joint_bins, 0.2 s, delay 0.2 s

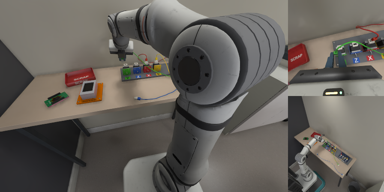R joints -19 3 96 -10 48 29, 591 152 128, 56 6 -83, -6 -99 -11, 13. Torso joints 226. Base. Head -10 45. Camera 4 136 400, 70 -13 -71, -18 -98 0

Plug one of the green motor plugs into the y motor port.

130 131 131 125 119 125 0 128 128 128 128 128 128
